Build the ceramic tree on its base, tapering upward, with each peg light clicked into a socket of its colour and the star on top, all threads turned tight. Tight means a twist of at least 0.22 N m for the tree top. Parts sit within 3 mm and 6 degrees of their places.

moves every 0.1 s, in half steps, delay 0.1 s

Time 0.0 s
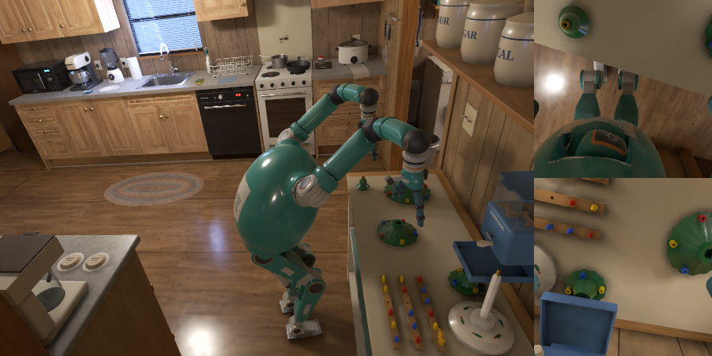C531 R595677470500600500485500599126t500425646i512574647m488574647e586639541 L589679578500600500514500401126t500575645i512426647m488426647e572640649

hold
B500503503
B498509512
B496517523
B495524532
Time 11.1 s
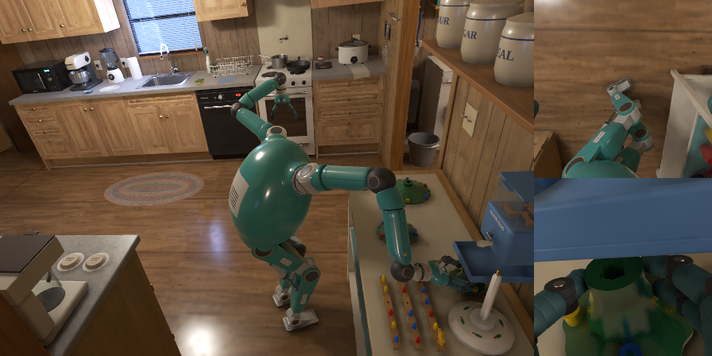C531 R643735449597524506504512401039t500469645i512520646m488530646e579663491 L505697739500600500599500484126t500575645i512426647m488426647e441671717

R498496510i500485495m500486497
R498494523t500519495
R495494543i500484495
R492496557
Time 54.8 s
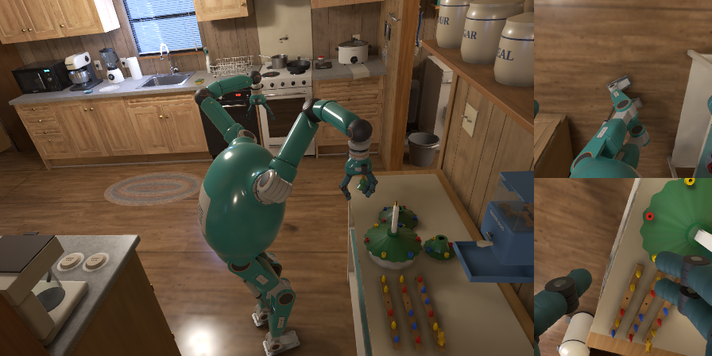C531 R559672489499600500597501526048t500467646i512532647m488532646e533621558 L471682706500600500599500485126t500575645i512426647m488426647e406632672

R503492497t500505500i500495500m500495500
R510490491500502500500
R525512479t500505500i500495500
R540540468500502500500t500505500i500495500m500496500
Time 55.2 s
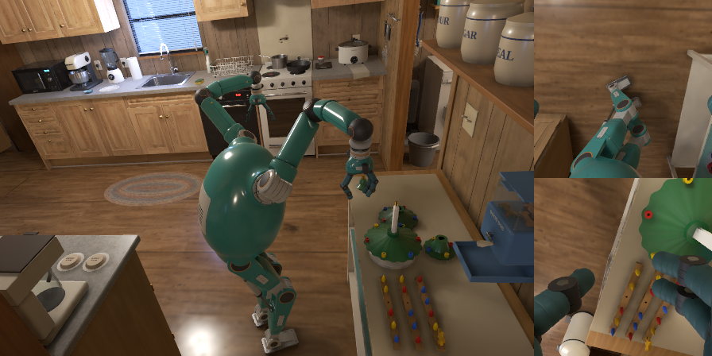C531 R561672487499600500597501525039t500472646i512528647m488528646e535621556 L471682707500600500599500485126t500575645i512426647m488426647e405632672

R551560459500504500500t500501500i500499500m500499500
R555568454500504500500t500507498i500495499m500495499e554524458
R555572454501504498500t500501500i500498500m500497500e553528456
R555572454499504497500t500505499i500496499m500497500e551532455
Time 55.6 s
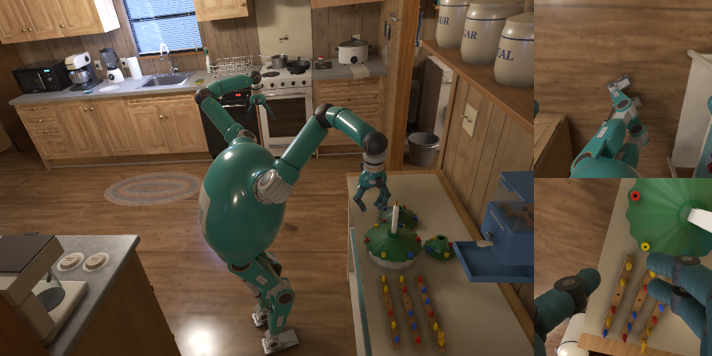C531 R571684479498600500597502523031t500477645i512524646m488525646e547626547 L472682706500600500599500485126t500575645i512426647m488426647e405632672

R555572454498504499500t500510497i500492498m500493499e548536456
R555568454499504497500t500498500i500501500m500500501
R555572454501504498500i500503501
R556572453501504498500m500503501
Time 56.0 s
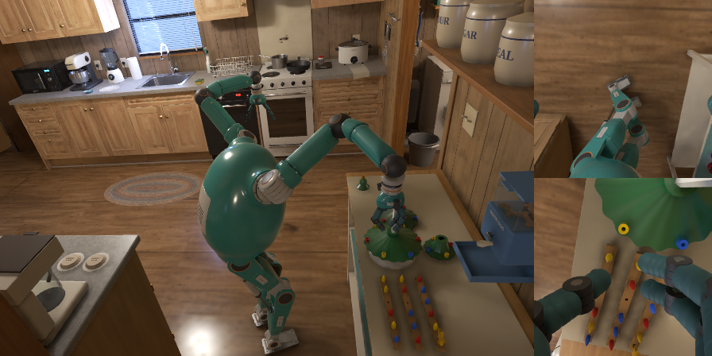C531 R583700469499600500598501520024t500480644i512521646m488521646e558635536 L471682706500600500599500485126t500575645i512426647m488426647e406632672

R556570453498504499500
R555570454498504499500t500499501
R555570456
R553570456501504498500
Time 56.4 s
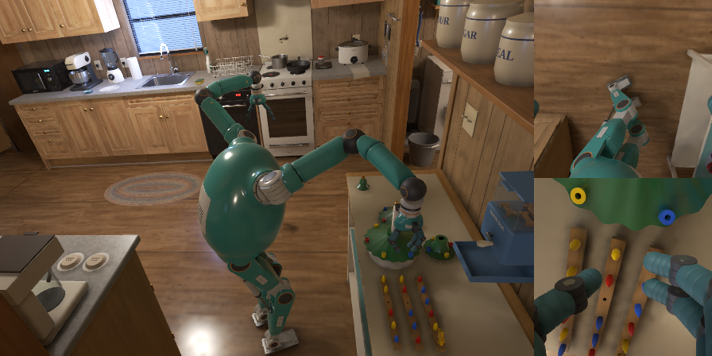C531 R597718458498600500599502517031t500475646i512523646m488523647e566647524 L471682706500600500599500485126t500575645i512426647m488426647e406632672

R547568460
R537560469499502497500e514540456
R523544483
R509530493
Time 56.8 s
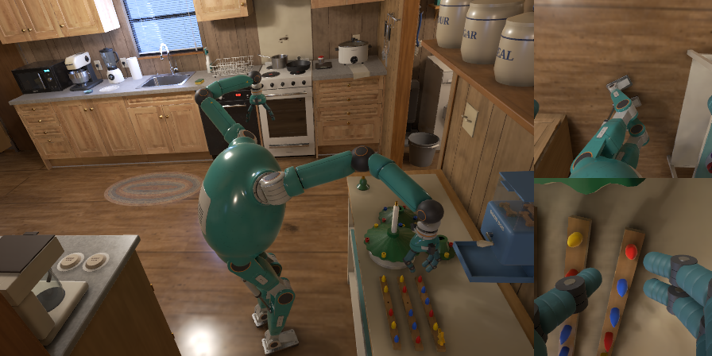C531 R605730451499600501599501515031t500475646i512523646m488523647e570656514 L472682706500600500599500485126t500575645i512426647m488426647e405632672

R501516498
hold
hold
hold
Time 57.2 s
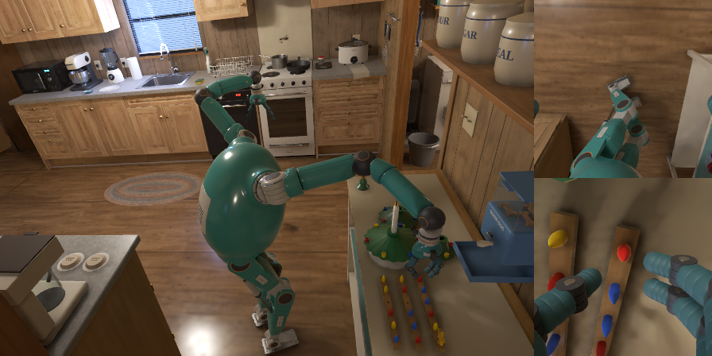C531 R605733451499600500599501515031t500475646i512523646m488523647e570658514 L471682706500600500599500485126t500575645i512426647m488426647e406632672

R499514502t500506500i500495500m500494500
R499528502
R499534502t500506500i500495500m500494500
R500528500t500506500i500495500m500494500
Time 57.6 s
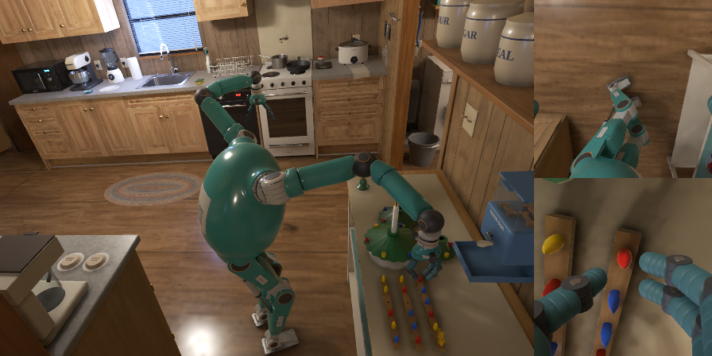C531 R605737451499600500599501515021t500481646i512519647m488518647e570660514 L471682706500600500599500485126t500575645i512426647m488426647e406632672

R500518500t500506500i500495500m500494500
R500510500t500506500i500495500m500494500
Rt500506500i500495500m500494500
Rt500506500i500495500m500494500
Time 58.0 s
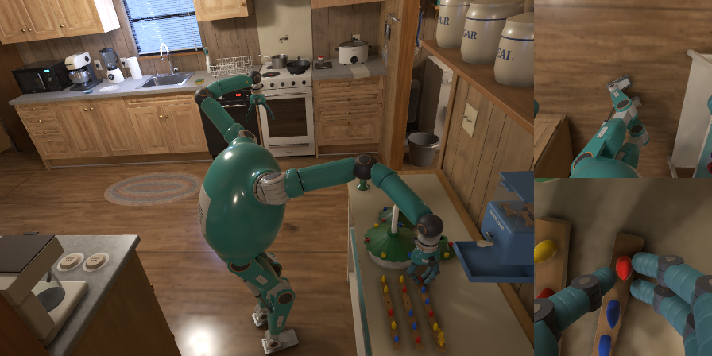C531 R605740451499600500599501515007t500488646i512513647m488511647e571662514 L471682706500600500599500485126t500575645i512426647m488426647e406632672

R498500499t500503500i500499500m500494500
Rt500502499i500498499m500499499
R497502501t500511495i500491496m500493496
Rt500520490i500483493m500487493
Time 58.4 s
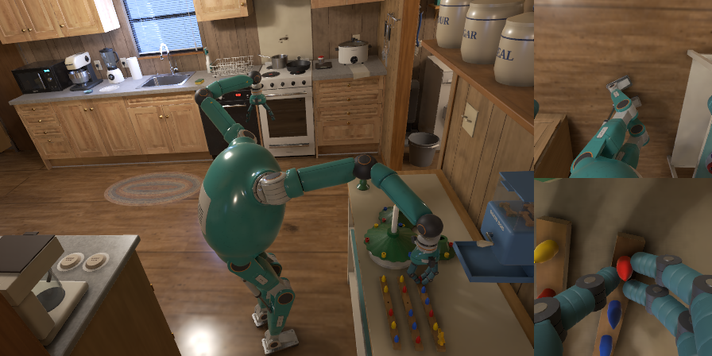C531 R605740451499600500599501515002t500491646i512514647m488506646e571662514 L471682706500600500599500485126t500575645i512426647m488426647e406632672

Rt500525485i500478490m500483491
R500498500t500522486i500477489
R500488500t500521487i500475488
R500474500t500520488
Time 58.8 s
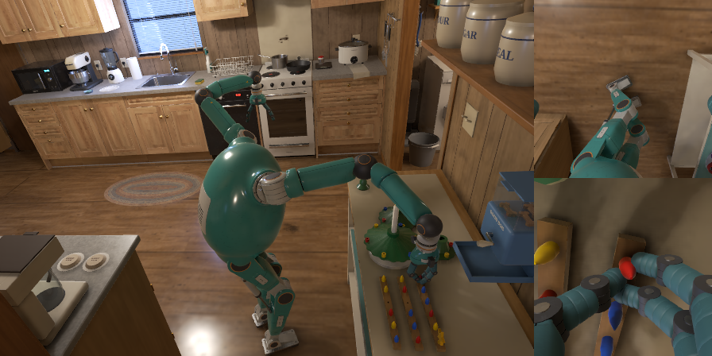C531 R605739451499600500599501515000t500494644i512514647m488499642e571661514 L472682706500600500599500485126t500575645i512426647m488426647e406632672

R492452504500504500500m500490495
R479434511500506500500
R452442527502506501500
R425456540500506500500e478442560
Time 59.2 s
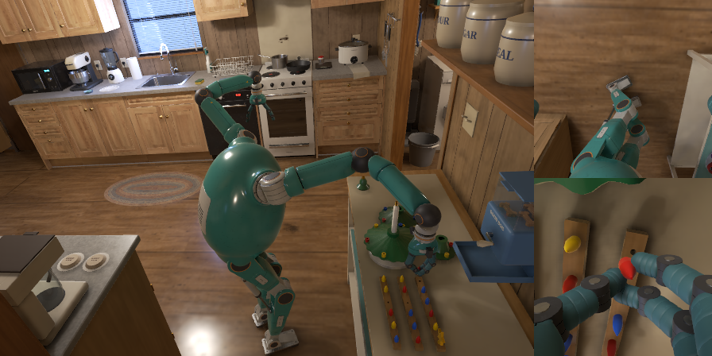C531 R599728454500600501599500512000t500494644i512514647m488499643e569653519 L471682706500600500599500485126t500575645i512426647m488426647e406632672

R413466551499508502500
R414470558499508502500
R423472563499508502500
R430472572502508501500
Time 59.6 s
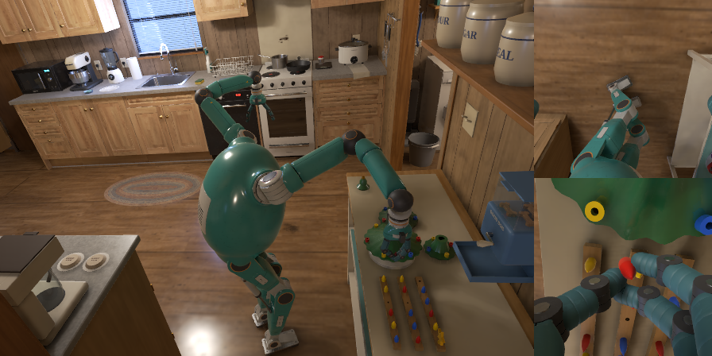C531 R581720466500600500600500506000t500494644i512514647m488499643e562643535 L471682706500600500599500485126t500575645i512426647m488426647e406632672

R445472584502508501500
R460472592501508503500e449480590
R471476589499508502500e445486584
R479482580499508502500
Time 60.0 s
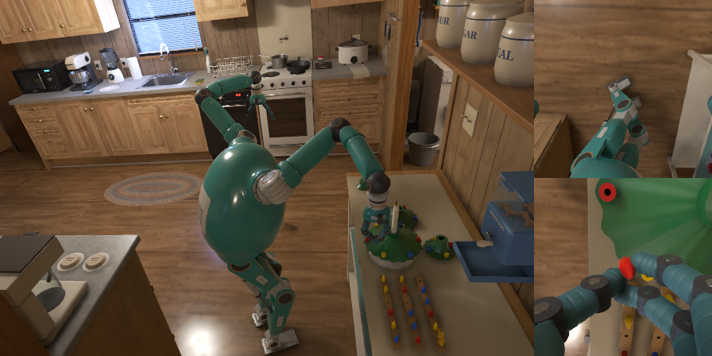C531 R571714487500600500600500499000t500494644i512514647m488499643e551639554 L471682706500600500599500485126t500575645i512426647m488426647e406632672

R489496553
R493510530t500519489i500474487
R498508512502502501500
hold
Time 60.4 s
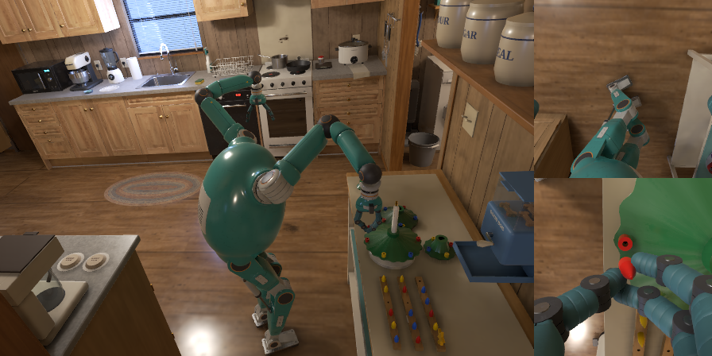C531 R569715493499600500600501497000t500494644i512514647m488499643e546640561 L472682706500600500599500485126t500575645i512426647m488426647e405632672

hold
R500504500503500497500
R500510500505500493500
R498518499509498488500
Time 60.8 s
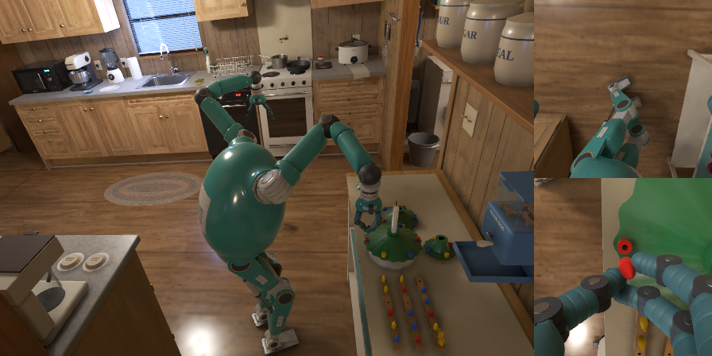C531 R569716493501600502600499497000t500494644i512514647m488499643e547640560 L471682706500600500599500485126t500575645i512426647m488426647e405632672

R496524499510500485500
R496528499509500486500
R498532499e513502483
R498530499
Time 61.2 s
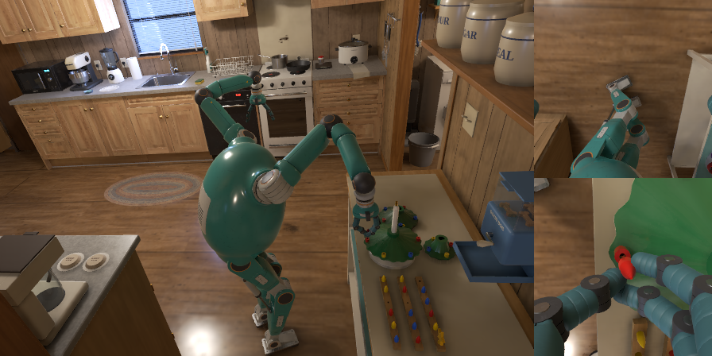C531 R569722493510599508599490497000t500494644i512514647m488499643e549639557 L471682706500600500599500485126t500575645i512426647m488426647e405632672

R500522500501500498500
R500520500
R500522500500500500500
R500524500t500518490i500473486
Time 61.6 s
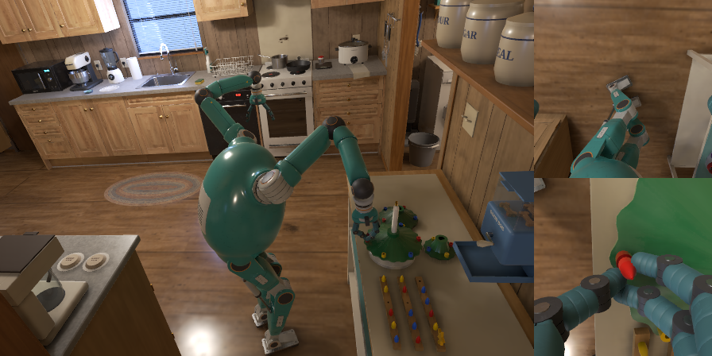C531 R569726493511599508599489497000t500494644i512514647m488499643e551641556 L471682706500600500599500485126t500575645i512426647m488426647e405632672

R500522500
R500520500
Rt500522487i500477490
hold
R500518500
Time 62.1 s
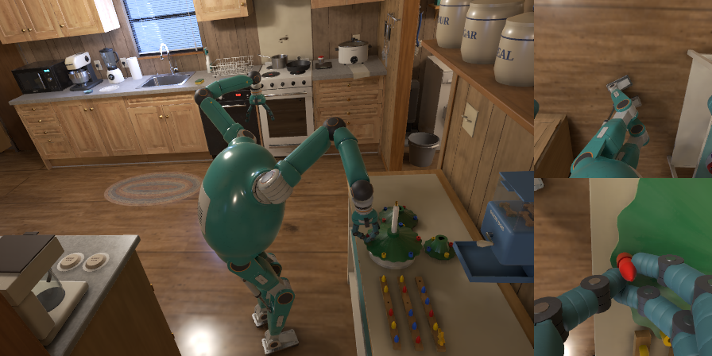C531 R569727492512599508599488497000t500495643i512515646m488499643e551641556 L471682707500600500599500485126t500575645i512426647m488426647e406632672

Rt500516491i500482493m500493496
R502508501t500505498i500493499m500497499
R502500501t500499500i500500501m500501500
R502496501t500498500i500501500m500502500
R500492500t500497500i500502500m500503500
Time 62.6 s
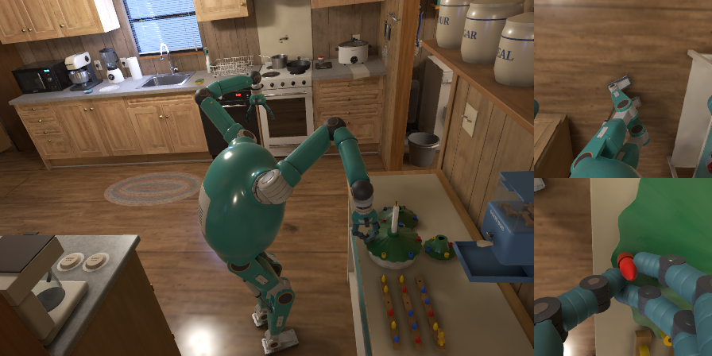C531 R569726493511599508599489497000t500492644i512517647m488500643e551641556 L471682706500600500599500485126t500575645i512426647m488426647e406632672

R500488500t500497500i500503499m500504500
R500480500t500487501i500512499m500518503
R501462498499500502500t500486501i500510499m500519503
R501448492499500504500t500489501i500505500m500516503e482470502
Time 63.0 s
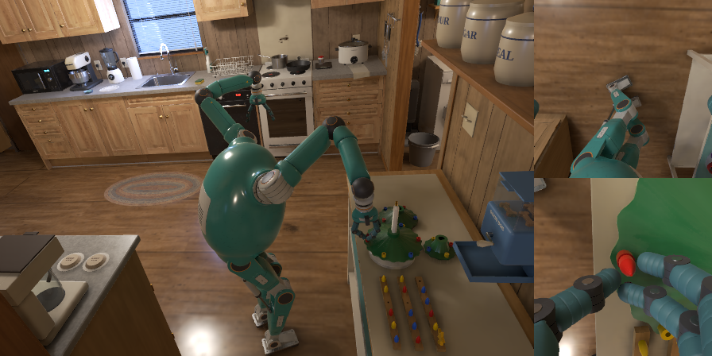C531 R569721492510599508599490497021t500482645i512525646m488514645e549639557 L471682706500600500599500485126t500575645i512426647m488426647e405632672

R508462462496500505500t500494501i500498500m500509501e505478476
R511488430495500507500m500505501e535498447
R515516409495500507500e553516426
R516534406495500507500e555526420
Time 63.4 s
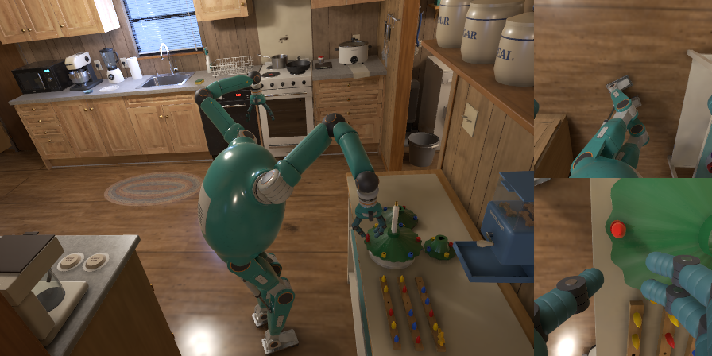C531 R571717480506600505600494497030t500476645i512524646m488523646e555637546 L471682706500600500599500485126t500575645i512426647m488426647e405632672

R516540406495500507500e551534421
R515540409495500507500e545538421
R513540419493500506500e535538430
R510544433494500504500
